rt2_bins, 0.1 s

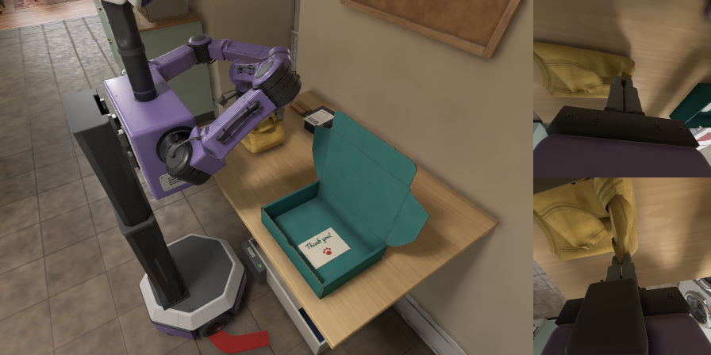R 384 0 124, 7 -5 -100, -1 -100 5, 7. L 509 0 124, -10 -15 -98, -1 -99 15, 6. Base. Camera -69 -839 795, 37 60 -71, 85 -53 0

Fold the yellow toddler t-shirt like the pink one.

0 128 137 125 127 128 128 241 128 136 126 125 128 128 239 128 128 128
